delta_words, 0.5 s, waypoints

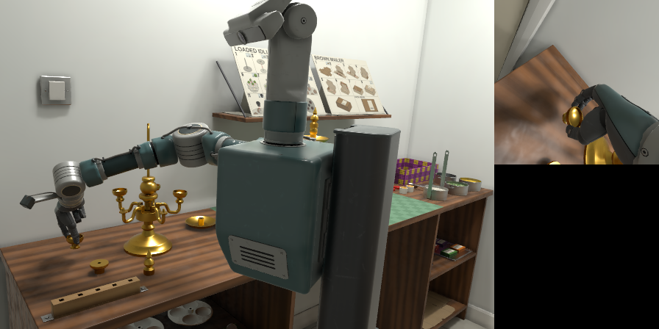R -469 458 1066, 19 97 14, -63 1 78, 37, tips 15 21 124, 24 72 125, 6 74 125, -10 41 57, -22 41 52. Base. Camera 534, 1 21 98, 100 -5 0

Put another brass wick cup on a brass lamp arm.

R right 24 up 65 away 16 ccw 13 close 15t502520495i499490498m500488497r500502499l500500500 B500500500
